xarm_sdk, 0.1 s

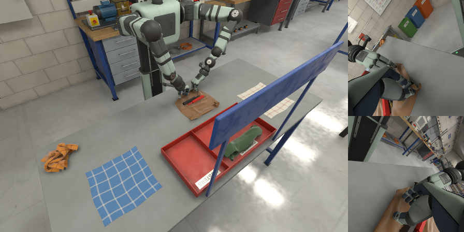R 362 -35 26, 1 -1 -100, -42 91 -1, 36, tips 13 15 105, 18 64 105, 3 63 105, -11 64 102. L 341 92 14, 0 1 -100, 1 100 1, 0, tips 13 -32 105, 18 -43 106, 7 -43 106, -11 -38 102. Base. Camera 1082 -582 770, -58 39 -72, 57 82 -1
right.set_servo_cartesian([362.3, -35.0, 25.9, -179.4, 0.2, -155.3])
right.set_gripper_position(376)
right.move_thumb(12.7, 15.3, 104.6)
right.move_index(17.6, 63.8, 105.2)
right.move_middle(3.3, 63.3, 105.2)
right.move_ring(-10.6, 64.0, 102.2)
left.set_servo_cartesian([341.1, 92.3, 14.3, 179.6, -0.3, 179.4])
left.set_gripper_position(0)
left.move_thumb(13.2, -32.1, 105.4)
left.move_index(18.4, -42.8, 105.7)
left.move_middle(7.2, -43.0, 106.0)
left.move_ring(-10.5, -38.2, 102.5)
base.move(0.0, 0.0, 0.0)

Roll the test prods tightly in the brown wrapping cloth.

right.set_servo_cartesian([362.2, -34.9, 20.4, -179.6, 0.1, -155.1])
right.move_thumb(12.9, 14.9, 104.6)
right.move_index(17.6, 63.9, 105.2)
right.move_middle(3.4, 63.3, 105.2)
right.move_ring(-10.5, 64.2, 102.3)
left.set_servo_cartesian([340.9, 89.5, 15.7, 179.6, -0.3, 179.4])
left.move_thumb(16.3, -63.9, 89.4)
left.move_index(15.4, -24.4, 96.7)
left.move_middle(4.6, -33.1, 100.0)
left.move_ring(-10.5, -38.1, 102.4)
base.move(0.2, 0.0, 0.0)
